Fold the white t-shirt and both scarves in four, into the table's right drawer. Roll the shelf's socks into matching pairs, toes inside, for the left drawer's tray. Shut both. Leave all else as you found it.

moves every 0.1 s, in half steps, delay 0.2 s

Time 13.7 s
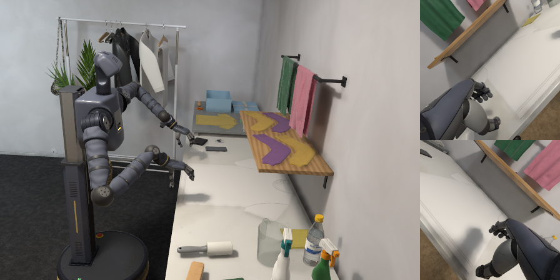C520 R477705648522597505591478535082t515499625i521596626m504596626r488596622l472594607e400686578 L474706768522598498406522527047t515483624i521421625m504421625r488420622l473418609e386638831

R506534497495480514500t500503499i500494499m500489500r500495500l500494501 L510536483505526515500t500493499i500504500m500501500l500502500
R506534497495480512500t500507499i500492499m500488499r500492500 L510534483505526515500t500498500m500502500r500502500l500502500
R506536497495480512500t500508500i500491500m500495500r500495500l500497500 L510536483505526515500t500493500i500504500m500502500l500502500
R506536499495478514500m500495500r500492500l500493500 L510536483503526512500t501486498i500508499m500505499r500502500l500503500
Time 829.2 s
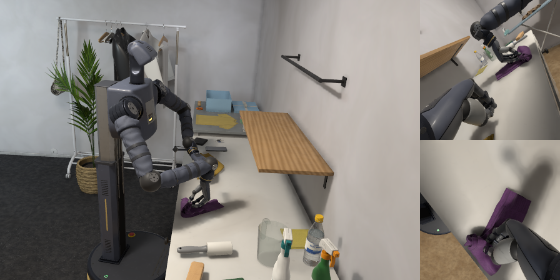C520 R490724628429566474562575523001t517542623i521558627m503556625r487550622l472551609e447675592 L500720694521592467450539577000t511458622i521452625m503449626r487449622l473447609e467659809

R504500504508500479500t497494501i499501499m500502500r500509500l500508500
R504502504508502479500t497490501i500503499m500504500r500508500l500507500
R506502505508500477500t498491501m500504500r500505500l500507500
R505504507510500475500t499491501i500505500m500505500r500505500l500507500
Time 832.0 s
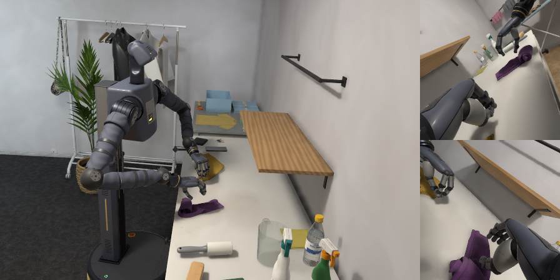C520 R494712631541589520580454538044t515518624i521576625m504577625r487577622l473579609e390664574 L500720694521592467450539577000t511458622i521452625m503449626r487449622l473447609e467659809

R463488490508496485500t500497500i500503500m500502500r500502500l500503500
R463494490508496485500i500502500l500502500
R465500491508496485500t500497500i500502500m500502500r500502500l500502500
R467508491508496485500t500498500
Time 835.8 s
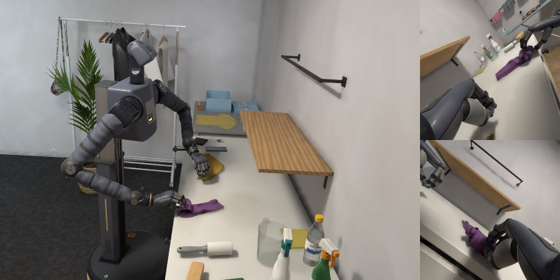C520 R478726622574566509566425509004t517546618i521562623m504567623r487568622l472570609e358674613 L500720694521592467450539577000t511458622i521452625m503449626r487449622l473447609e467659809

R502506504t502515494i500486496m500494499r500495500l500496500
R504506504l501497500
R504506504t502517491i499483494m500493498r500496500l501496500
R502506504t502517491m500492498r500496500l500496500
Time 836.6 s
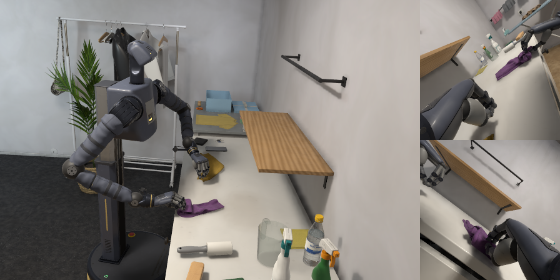C520 R479728623574566509566425508000t517547619i521562625m504563624r487560622l472561609e359675613 L500720694521592467450539577000t511458622i521452625m503449626r487449622l473447609e467659809

R502506504t503524486
Ri499477491m501490496r500498500
R502504504t503523487m501490496r500498499l500499500
Rl500499500
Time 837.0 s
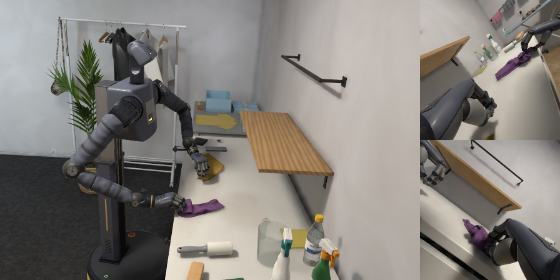C520 R479728623574566509566425509000t517548619i520562625m504562625r487558622l472559609e360676613 L500720694521592467450539577000t511458622i521452625m503449626r487449622l473447609e467659809

Rt504524486i503477491
Rt505525486i504476491m501490496l500499500
R502504502t505525485r500499500
Ri499475490m500489496r500498500l500499500
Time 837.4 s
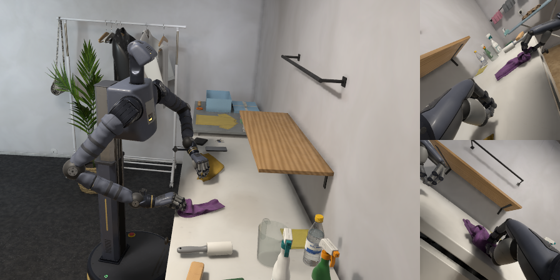C520 R479729623574566509566425509000t517548620i521562626m504562625r487557621l472558609e360676613 L500720694521592467450539577000t511458622i521452625m503449626r487449622l473447609e467659809

Rt501526484m500488495l500499500
hold
Rt501527484m501488495r501498500l500499500
hold
hold
Rl500499500
Ri493475489m500487494
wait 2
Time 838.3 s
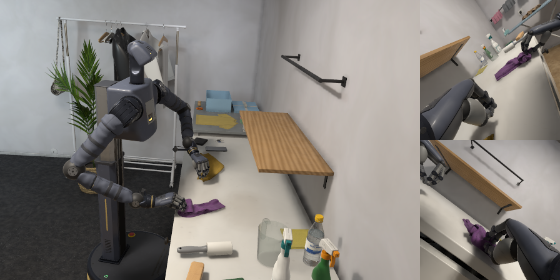C520 R479729623574566509566425508000t520547620i527562626m505562626r488556622l472556609e360676613 L500720694521592467450539577000t511458622i521452625m503449626r487449622l473447609e467659809

hold
hold
R494500499499500506500
R486496497499498512500
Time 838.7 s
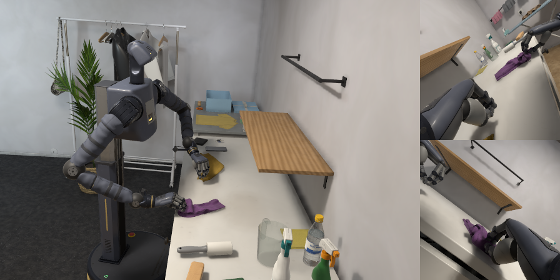C520 R479729623574566509566425509000t518548620i523562626m504561625r488555622l472556609e360676613 L500720694521592467450539577000t511458622i521452625m503449626r487449622l473447609e467659809

R484494494497496514500
R486494495497498514500
R490492497499498514500
R492490499498496518500
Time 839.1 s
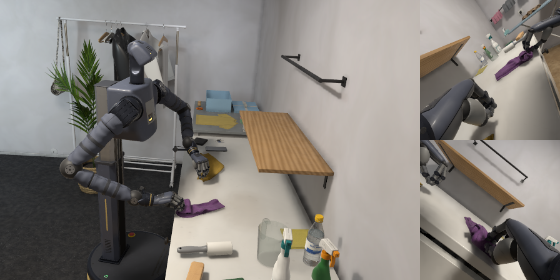C520 R476728621568573509572432511000t518548620i523562626m504561625r488555622l472556609e357672609 L500720694521592467450539577000t511458622i521452625m503449626r487449622l473447609e467659809

R494490499496496524500
R494488499493496527500t502528483
R496486500493494529500
R498484500493494531500r500499500
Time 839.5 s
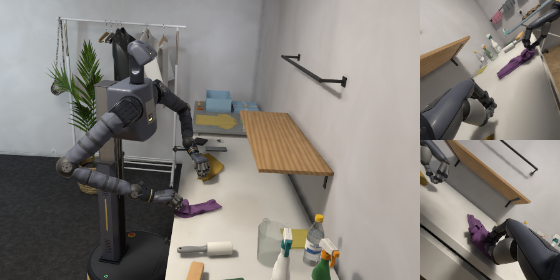C520 R474725620554583509582445515000t518547620i523562626m504561625r488555622l472556609e357667603 L500720694521592467450539577000t511458622i521452625m503449626r487449622l473447609e467659809

R500486502493494531500i497474489
R502486504493494531500
R503486506493494531500
R509486509493492531500
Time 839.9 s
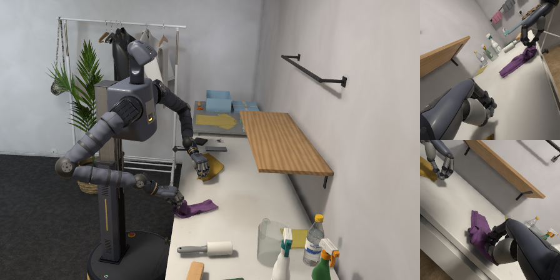C520 R473722619534594507592466521000t519547621i523562626m504561625r488554622l472556609e362664592 L500720694521592467450539577000t511458622i521452625m503449626r487449622l473447609e467659809

R515488512491492531500
R519488512491492531500
R523488512491492531500
R525488512491490531500r500499500
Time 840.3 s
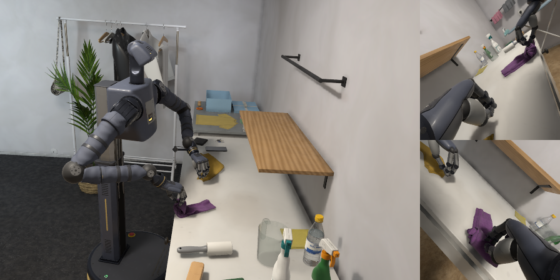C520 R475718620511599503596488527000t519547621i523561626m504560625r488554622l472556609e377663579 L500720694521592467450539577000t511458622i521452625m503449626r487449622l473447609e467659809

R527490515491490531500
R527494513489492529500
R525500512489492527500
R525502514489492527500
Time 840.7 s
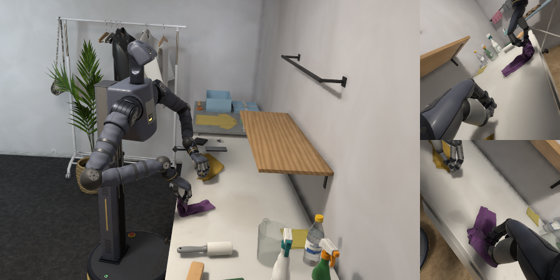C520 R479716621489599496594511533000t519547621i523561626m504560625r488554622l472556609e397667575 L500720694521592467450539577000t511458622i521452625m503449626r487449622l473447609e467659809

R525504514490492525500
R527506515490492523500t502530482l501499500
R527506515490492525500
R527506515490494525500
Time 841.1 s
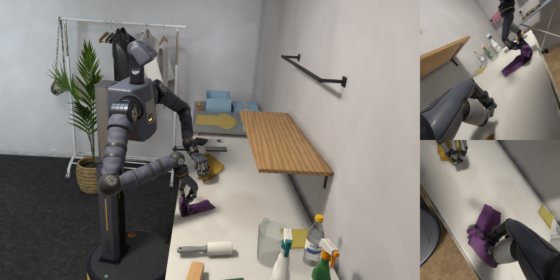C520 R484716623472595487588531537000t519546621i523561626m504560625r488554622l472556609e414673578 L500720694521592467450539577000t511458622i521452625m503449626r487449622l473447609e467659809

R525508514490494523500i496474489m500488495
R525508514490492523500
R523508514490492523500
R523508512490494521500t502531481r500499499
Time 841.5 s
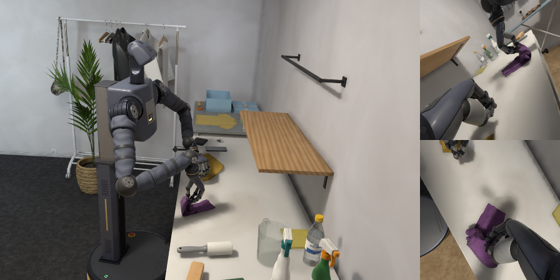C520 R488716625456587478578549538000t519546622i524561626m504559625r488553622l473555609e429676584 L500720694521592467450539577000t511458622i521452625m503449626r487449622l473447609e467659809

R521512512490494519500l500499500
R521512512490494515500
R519516512490496515500
R519518512490496515500
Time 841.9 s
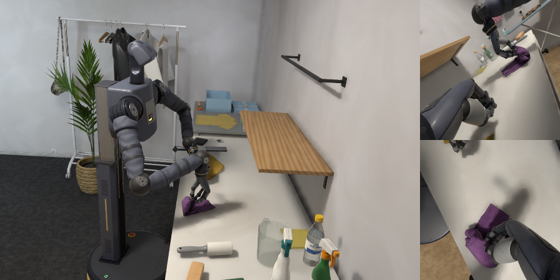C520 R492718626446578470569562538000t519546622i524561626m504559625r488553621l473554609e440677591 L500720694521592467450539577000t511458622i521452625m503449626r487449622l473447609e467659809

R517518512493496513500m501488495
R515518512493496513500
R513518509493496513500e513490495
R509518509493496511500t502532480i495474488r500499500e511486489
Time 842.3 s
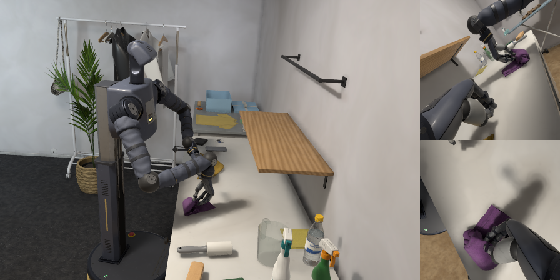C520 R496721628439570464560571536000t519546622i524560626m504559626r488553621l473554609e448677596 L500720694521592467450539577000t511458622i521452625m503449626r487449622l473447609e467659809

R507518507495498508500e504486482
R505518507498498504500e496488480
R506516505498500504500e492492481
R504512504
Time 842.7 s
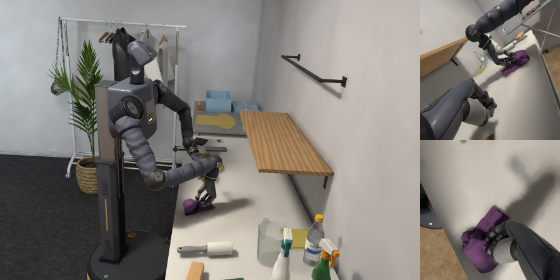C520 R497724629435564460555576534000t519546622i524560626m504558626r488552621l473554609e453675598 L500720694521592467450539577000t511458622i521452625m503449626r487449622l473447609e467659809

hold
hold
hold
R502504502
hold
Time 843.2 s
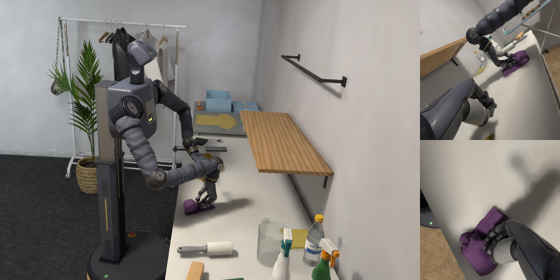C520 R498725629434564460554577533000t519546622i524560626m504558626r488552621l473554609e454675599 L500720694521592467450539577000t511458622i521452625m503449626r487449622l473447609e467659809

hold
hold
hold
R500502502
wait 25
R501502506505500492500t501531482i495475489
R503500508510500485500t499518491i496482493m500493496r500503500l500503500
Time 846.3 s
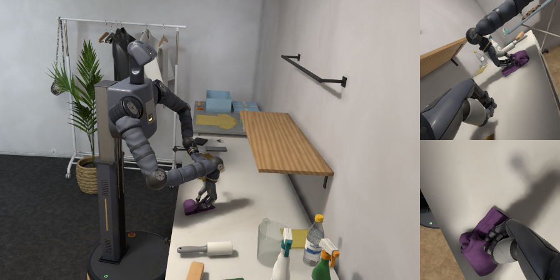C520 R498725629434564460554577533000t519546622i524560626m504558626r488552621l473554609e454675599 L500720694521592467450539577000t511458622i521452625m503449626r487449622l473447609e467659809

R503500506512500481500t496499500i496493498m500498499r500506500l500506500
R503500506512500479500t495489502i496499499m500501499r500508500l499508500
R505500509514500479500t496486503i498501499m500503500r500507500l500507500
R505500507514500481500t497487502m500503500
